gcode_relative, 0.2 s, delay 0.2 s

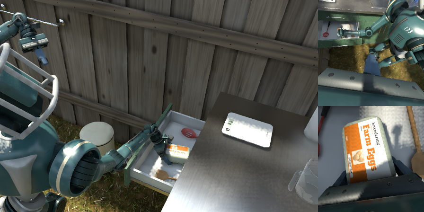R 595 -350 23, 15 -55 -82, -97 -24 -1, 102. L 392 217 551, -27 -71 -64, -94 35 1, 0. Camera -350 -649 1169, 72 30 -63, 42 -91 5

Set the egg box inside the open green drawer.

T1 G91 G1 X-0.1 Y0.4 Z1.3 A0.1 B0.2 C0.0 S110.0
T2 G91 G1 X0.0 Y0.0 Z0.0 A0.0 B0.0 C0.0 S0.3
